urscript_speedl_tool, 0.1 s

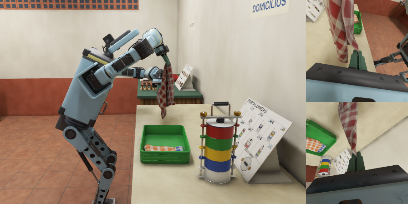R 104 161 1647, 46 87 -20, 49 -7 87, 2. L 39 377 1739, -14 49 -86, -99 1 17, 2. Base. Camera 580, 0 25 97, 100 0 0

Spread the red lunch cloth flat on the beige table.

speedl(in_tool([-0.042, 0.013, 0.049, 0.07, 0.05, 0.35]), a=5) # right
rq_move(254) # right
speedl(in_tool([-0.010, -0.050, -0.091, 0.17, -0.44, -0.03]), a=5) # left
rq_move(255) # left
set_base([0.000, 0.000, 0.00])
